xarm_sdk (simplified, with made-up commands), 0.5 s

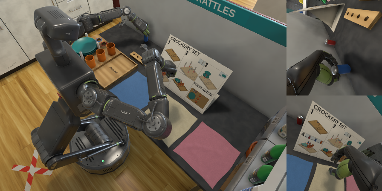R 414 -287 1019, 0 1 -100, 98 -18 0, 21, tips 15 29 124, 24 65 125, 7 65 125, -10 40 66, -21 39 59. L 693 204 877, 51 3 -86, -7 100 -1, 29, tips 15 -25 124, 23 -68 125, 6 -69 125, -10 -42 58, -22 -41 53. Base. Camera -82 -699 1753, 37 44 -82, 77 -64 0
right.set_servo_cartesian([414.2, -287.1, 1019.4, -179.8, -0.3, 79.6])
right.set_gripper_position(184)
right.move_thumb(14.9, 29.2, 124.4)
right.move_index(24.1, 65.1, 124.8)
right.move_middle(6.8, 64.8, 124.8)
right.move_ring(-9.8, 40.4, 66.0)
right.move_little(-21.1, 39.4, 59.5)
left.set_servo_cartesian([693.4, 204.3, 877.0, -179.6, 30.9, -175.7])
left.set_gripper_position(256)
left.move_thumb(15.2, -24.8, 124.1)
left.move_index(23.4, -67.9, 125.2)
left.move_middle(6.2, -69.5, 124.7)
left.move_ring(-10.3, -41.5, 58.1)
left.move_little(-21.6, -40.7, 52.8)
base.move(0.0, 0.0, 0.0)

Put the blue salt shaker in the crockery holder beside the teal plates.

right.set_servo_cartesian([414.2, -287.2, 1019.4, -179.8, -0.2, 79.6])
right.set_gripper_position(183)
right.move_thumb(15.0, 29.2, 124.5)
right.move_index(24.1, 65.0, 124.8)
right.move_middle(6.8, 65.5, 124.1)
right.move_ring(-9.8, 40.0, 65.4)
right.move_little(-20.9, 39.4, 59.6)
left.set_servo_cartesian([690.3, 206.5, 883.8, -179.6, 30.9, -175.7])
left.set_gripper_position(124)
left.move_thumb(15.3, -29.8, 123.2)
left.move_index(23.7, -65.8, 124.2)
left.move_middle(6.1, -67.0, 124.2)
left.move_ring(-10.6, -41.7, 57.7)
left.move_little(-20.8, -39.9, 53.7)
base.move(0.0, 0.2, 0.0)
